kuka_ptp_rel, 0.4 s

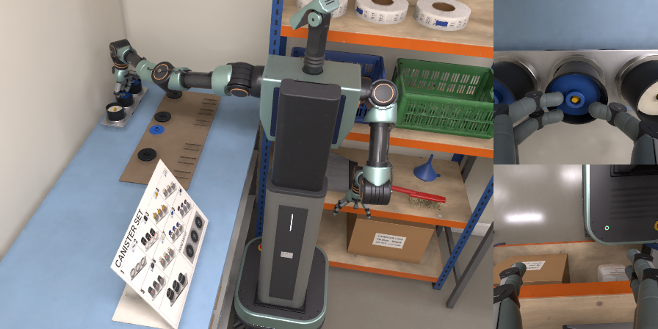R joints -42 5 105 4 -63 -89, 149 -260 579, 1 0 -100, 0 100 0, 126, tips 0 -75 146, 12 74 147, -12 74 147. L joints 33 69 34 49 -85 -55, 354 827 922, 5 13 -99, -100 7 -4, 29, tips 0 24 130, 12 -22 131, -12 -22 131. Torso joints 689. Base. Camera -1307 17 2070, 75 10 -66, 17 -99 3

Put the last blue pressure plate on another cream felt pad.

L: PTP_REL {A1 -5.45, A2 2.28, A3 5.79, A4 4.86, A5 -1.61, A6 6.37}
L: GRIP(30.7)
L: SET_thumb({thumb_x 0.0, thumb_y 0.4, thumb_z -0.1})
L: SET_index({index_x 0.0, index_y -1.8, index_z -0.1})
L: SET_middle({middle_x 0.0, middle_y -1.5, middle_z -0.6})
